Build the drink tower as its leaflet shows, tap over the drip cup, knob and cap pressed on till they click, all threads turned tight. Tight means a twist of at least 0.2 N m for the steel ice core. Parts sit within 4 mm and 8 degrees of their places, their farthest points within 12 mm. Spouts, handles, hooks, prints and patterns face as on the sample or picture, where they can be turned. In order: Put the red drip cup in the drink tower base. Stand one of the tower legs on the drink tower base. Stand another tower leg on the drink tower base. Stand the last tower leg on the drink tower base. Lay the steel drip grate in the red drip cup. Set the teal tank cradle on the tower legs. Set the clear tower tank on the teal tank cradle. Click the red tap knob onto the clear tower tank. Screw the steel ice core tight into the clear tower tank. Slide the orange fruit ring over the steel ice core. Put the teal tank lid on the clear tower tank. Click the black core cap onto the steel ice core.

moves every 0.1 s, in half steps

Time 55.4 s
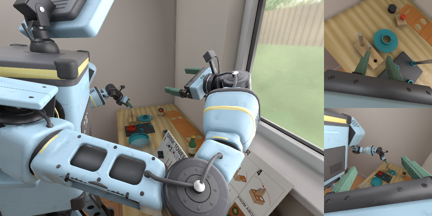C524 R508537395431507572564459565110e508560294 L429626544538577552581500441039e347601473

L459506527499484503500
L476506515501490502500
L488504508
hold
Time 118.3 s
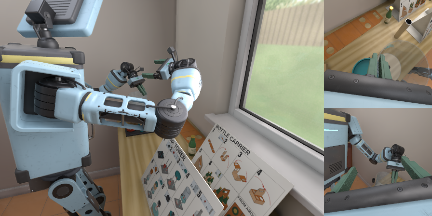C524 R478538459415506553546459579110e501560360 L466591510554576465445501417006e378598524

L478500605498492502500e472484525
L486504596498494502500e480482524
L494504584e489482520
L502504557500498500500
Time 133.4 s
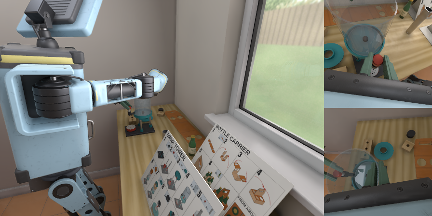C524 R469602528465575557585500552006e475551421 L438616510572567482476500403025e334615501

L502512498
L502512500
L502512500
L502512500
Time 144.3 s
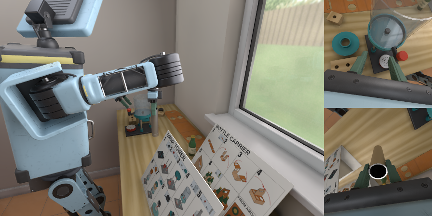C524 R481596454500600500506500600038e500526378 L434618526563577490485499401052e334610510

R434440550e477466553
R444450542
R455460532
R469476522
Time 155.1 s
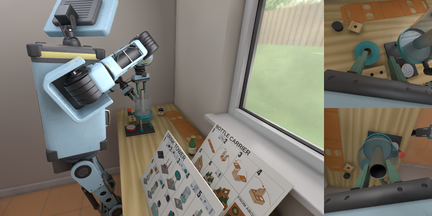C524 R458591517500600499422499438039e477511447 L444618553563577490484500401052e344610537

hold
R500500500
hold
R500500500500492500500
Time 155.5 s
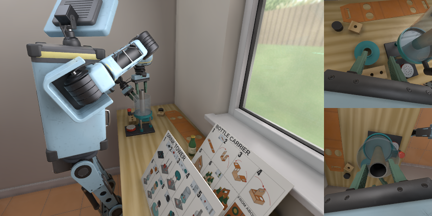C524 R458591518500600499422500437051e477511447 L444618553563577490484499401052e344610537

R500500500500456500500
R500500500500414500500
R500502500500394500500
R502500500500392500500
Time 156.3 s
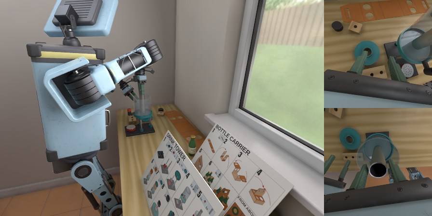C524 R458591518501600500553500415051e482519446 L444618553563577490484499401052e344610537

R502500500500392500500
R500500500500392500500
R498500500500392500500
R500500500500392500500
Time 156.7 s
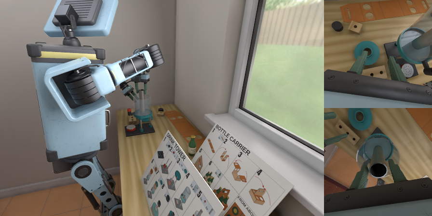C524 R458591518500600500598500479051e484523446 L444618553563577490484499401052e344610537

R500500500500392500500
R500500500498392500500
R500502500500390500500
R500500500500390500500
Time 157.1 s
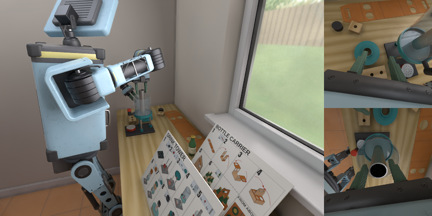C524 R458591518499600500582500557051e486527445 L444618553563577490484499401052e344610537

R500500500500390500500
R500500500500392500500
R500500500500392500500
R500502500498392500500
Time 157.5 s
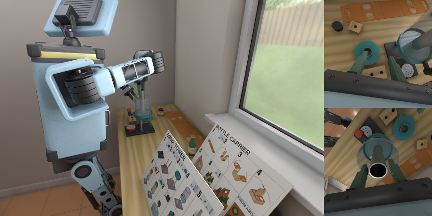C524 R458591518499600500515500599051e486530445 L444618553563577490484499401052e344610537

R500500500498392500500
R500500500500390500500
R500500500500392500500
R500500498500392500500
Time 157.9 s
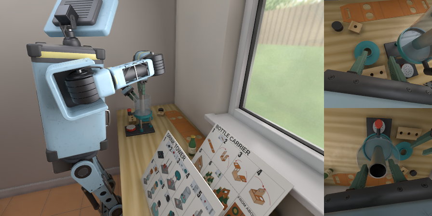C524 R458591518499600499439500579051e486532446 L444618553563577490484499401052e344610537

R500500500500390500500
R502500500500390500500
R500500500498392500500
R500500500498398500500
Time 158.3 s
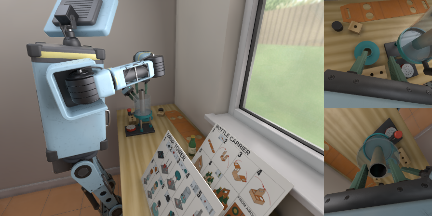C524 R458591517500600499400500510051e487534446 L444618553563577490484499401052e344610537

R500500500500436500500
R500500500500476500500
hold
hold
hold
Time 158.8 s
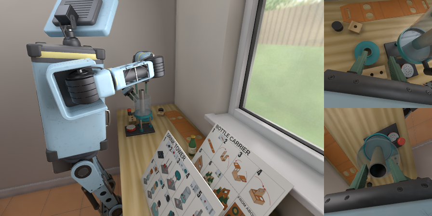C524 R458591517500600498400500490051e486534446 L444618553563577490484499401052e344610537

hold
R500502500
hold
R500502500
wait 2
R500500500500500500460
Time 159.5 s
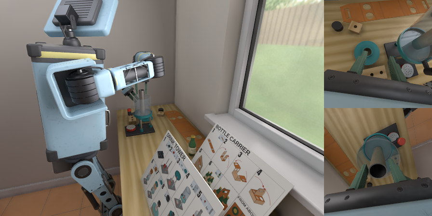C524 R458591517500600498400500490051e486535446 L444618553563577490484499401052e344610537

R500500500500500500460
R500500500500500500460
R500500500500500500462
hold
hold
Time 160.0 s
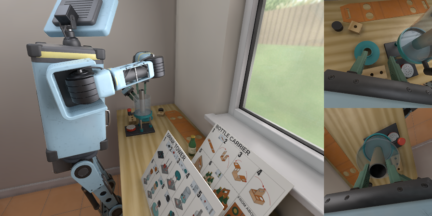C524 R458591517500600498400500490038e486535446 L444618553563577490484499401052e344610537

R500500500500524500500
R500500500502568500500
R500500500502598500500e502488498
R500500500502608500500
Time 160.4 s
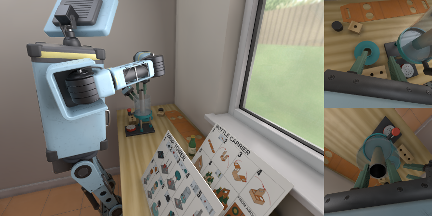C524 R458591517499600499409500542038e487533446 L444618553563577490484499401052e344610537

R500500500500608500500
R500500500500608500500
R500500500502608500500
R500500500502608500500
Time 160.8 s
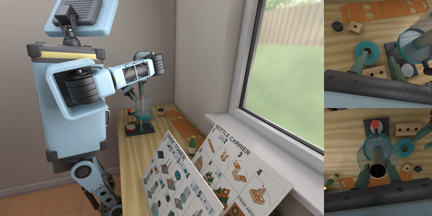C524 R458591517499600500468500595038e487532445 L444618553563577490484499401052e344610537

R500500502502610500500
R500500502502610500500e498484498
R500500502502608500500
R500500502502608500500
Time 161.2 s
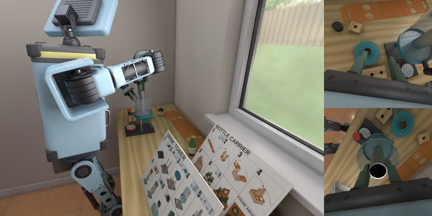C524 R458591517499600500547500588038e486529445 L444618553563577490484500401052e344610537

R500500502502610500500
R500500502502608500500
R500500502502608500500
R500500500502608500500
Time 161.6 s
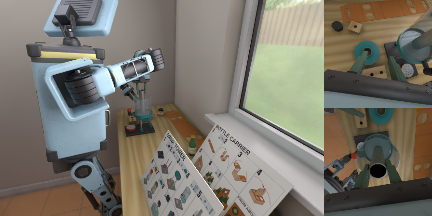C524 R458591518499600501596500527038e486527445 L444618553563577490484499401052e344610537

R500500500502608498500e494478501
R500500500502608498500
R500500500502608500500
R500500500500610500500
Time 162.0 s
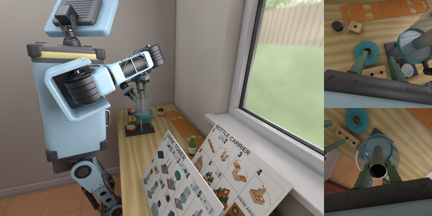C524 R458592517501600501586500448038e485523445 L444618553563577490484499401052e344610537

R500500500500608500500
R500498500500608500500
R500498500500608500500e485476505
R500498500500608500500
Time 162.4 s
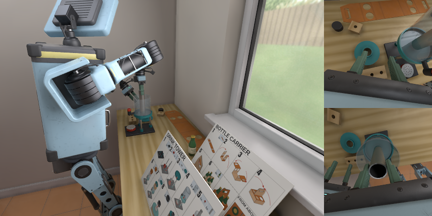C524 R458592517501600500522500402038e483520446 L444618553563577490484500401052e344610537

R500498500500608500500
R500498502500610500500
R500498500500608500500
R500498500500608500500
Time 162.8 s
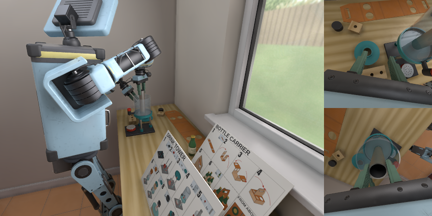C524 R458592517501600499444499417038e480516447 L444618553563577490484499401052e344610537

R500498500500584500500
R500498500500542500500
hold
hold
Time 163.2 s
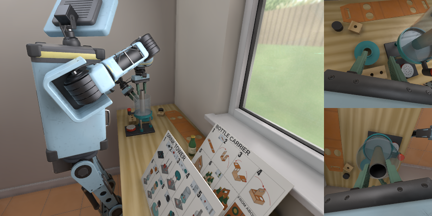C524 R458592517500600499423499436038e478514447 L444618553563577490484499401052e344610537

hold
hold
hold
R500496500
hold
hold
hold
R500498500500500500512
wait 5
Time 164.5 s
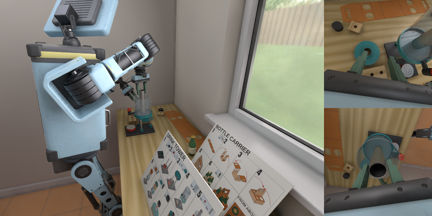C524 R458591518501600499423500436050e478513447 L444618553563577490484500401052e344610537

hold
hold
R500500500500476500500
R500500500500432500500
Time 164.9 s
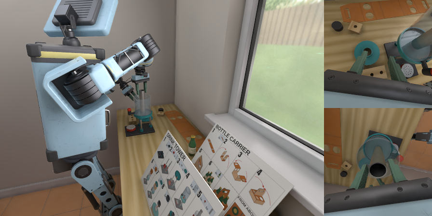C524 R458591518501600499433500426050e479514447 L444618553563577490484499401052e344610537

R500500500500402500500
R500500500500394500500
R498500500500392498500
R500500500500390498500
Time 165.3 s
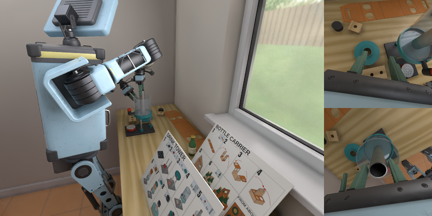C524 R458591518502600500506500400050e481518446 L444618553563577490484499401052e344610537

R500500500500390500500
R500500500500392500500
R500500500500392498500
R498500500500392500500
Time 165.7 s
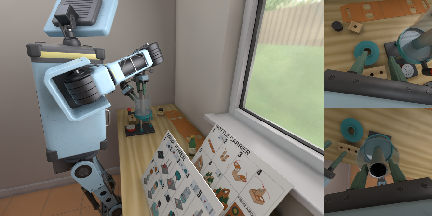C524 R458591518501600501576500436050e484522446 L444618553563577490484499401052e344610537

R498502500498390500500
R500500500500390500500
R500500500500392500500
R500500500500392498500
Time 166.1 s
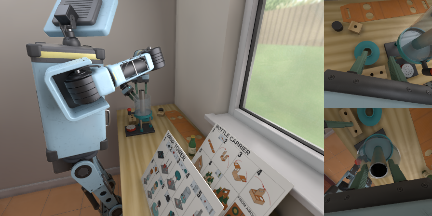C524 R458591518500600501599500512050e486526445 L444618553563577490484499401052e344610537

R500500500500392498500
R500500500500392500500
R500500500500390500500
R500500500500390500500
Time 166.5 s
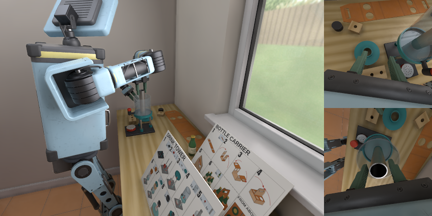C524 R458591518499600502559499580050e487529445 L444618553563577490484499401052e344610537

R500500498498392500500
R500500500498392498500
R498500500500390500500
R500502500500390500500
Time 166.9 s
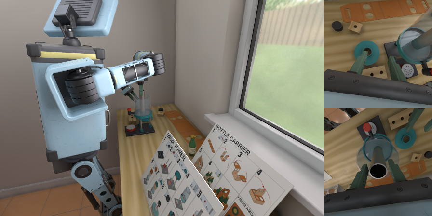C524 R458591517498600500482499598050e487532445 L444618553563577490484499401052e344610537

R502500500500392500500
R500500500500392500500
R500500500500390498500
R500500500500390498500
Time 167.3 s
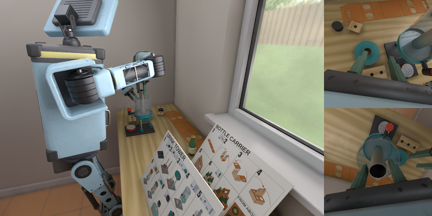C524 R458591517499600500416500554050e487534445 L444618553563577490484499401052e344610537

R500500500500390500500
R500500500498392500500
R500500500498416498500
R500500500500460500500
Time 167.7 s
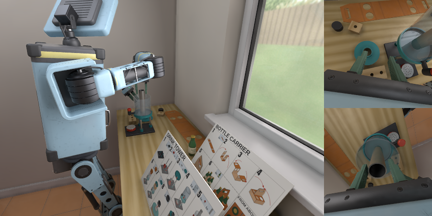C524 R458591517500600498401500489050e486535446 L444618553563577490484499401052e344610537

R500500500500490500500
hold
hold
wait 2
R500502500
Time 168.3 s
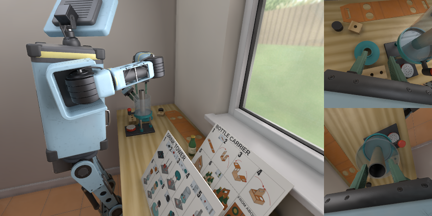C524 R458591517500600498401500488050e486535446 L444618553563577490484499401052e344610537

hold
hold
hold
R502500500502500502500
R502500500504500501460
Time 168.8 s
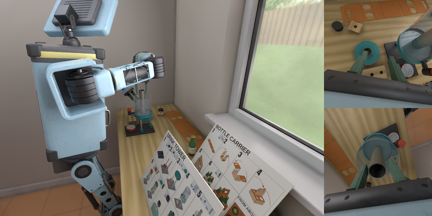C524 R458591517499600500401499488050e487535446 L444618553563577490484499401052e344610537

R502500500502500500460
R500500500500500500460
R500500500500500500490
R500500500500508500490
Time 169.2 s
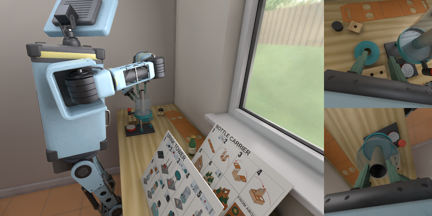C524 R458591517499600500401499489038e487535445 L444618553563577490484499401052e344610537

R500500500500546500490
R500500500500586500500e500488498
R500500500502604500500
R500500500502608500500
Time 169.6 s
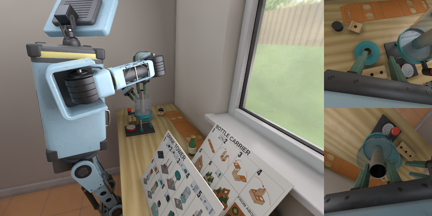C524 R458592517500600501413499549038e487533445 L444618553563577490484499401052e344610537

R502500502500608500500
R502500502502608500500
R500500500502610500500
R502500500502610500500
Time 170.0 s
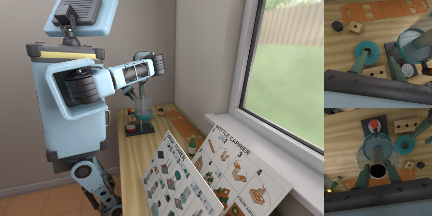C524 R458592517500600501477499597038e487532445 L444618553563577490484499401052e344610537

R500500500502610500500
R500500500502608500500e498484500
R500500500502608500500
R502500500502608500500
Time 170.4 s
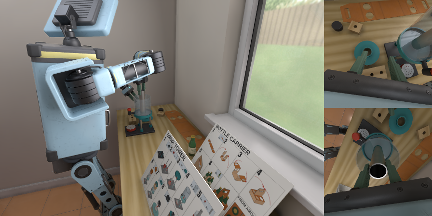C524 R458592517500600500555500584038e487530445 L444618553563577490484499401052e344610537

R502500502502610500500
R502500502502608500500
R500500500502608500500
R500500500502608500500
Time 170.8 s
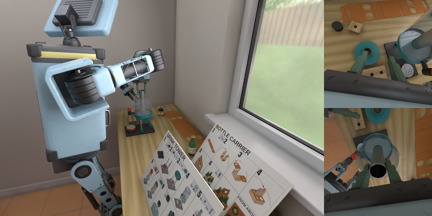C524 R458592517500600500598500518038e486528445 L444618553563577490484499401052e344610537

R500500500502608498500
R500500500502610500500e492480501
R502500500502608500500
R500500500500608500500
